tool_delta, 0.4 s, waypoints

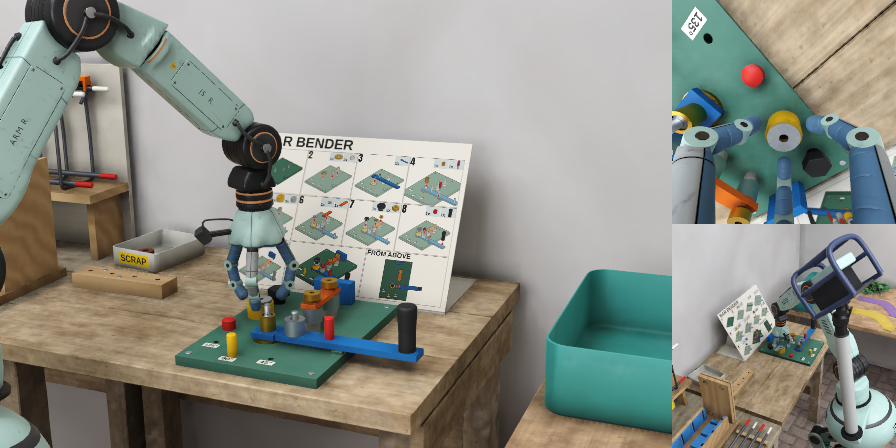R -137 534 1529, 1 100 0, 10 0 99, 56, tips 0 -36 146, 31 18 146, -32 18 146. Base. Camera 570, -1 26 96, 100 2 0

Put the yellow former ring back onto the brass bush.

R500500515500500500501t500499500i501501500m500500500 B500500500
